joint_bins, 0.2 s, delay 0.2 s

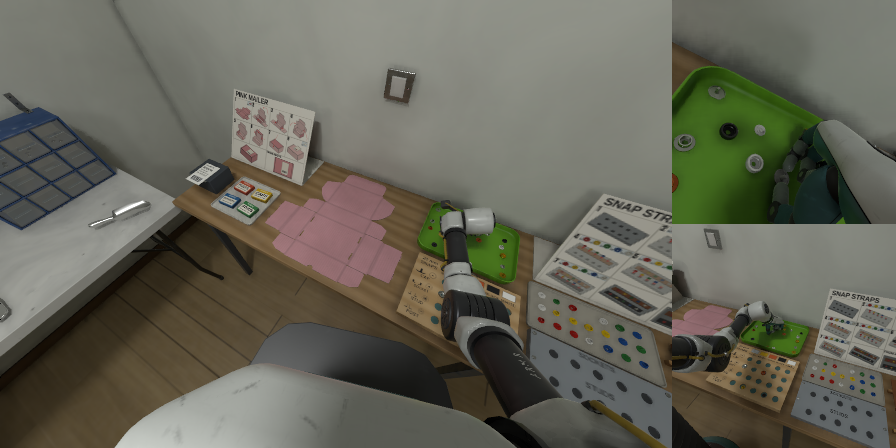R joints 36 6 47 -17 -51 39, 618 -344 801, 0 1 -100, 83 -56 0, 6, tips 18 32 107, 18 61 108, 6 43 68, -9 40 60, -21 40 55. Torso joints 404. Base. Camera 69 12 1498, 58 12 -80, 20 -98 0

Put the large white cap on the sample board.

108 134 173 139 104 120 0 128 130 128 129 127 128 128 129 127 127 129 127 127 129 126 128 128 128 128
